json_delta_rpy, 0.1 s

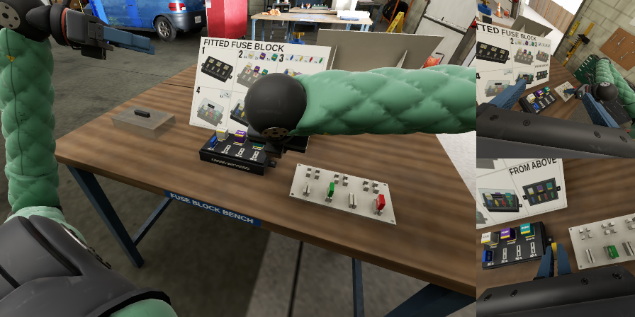R 525 192 110, 61 13 -78, 21 -98 0, 8. L 442 484 305, 67 -69 -28, -62 -73 29, 110. Camera 130 53 408, 65 42 -63, 55 -84 0

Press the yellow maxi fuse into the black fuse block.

{"right": {"position": {"x": 0.1, "y": 22.0, "z": 0.0}, "grip": 0.00}, "left": {"position": {"x": 0.1, "y": -0.3, "z": 0.1}}}
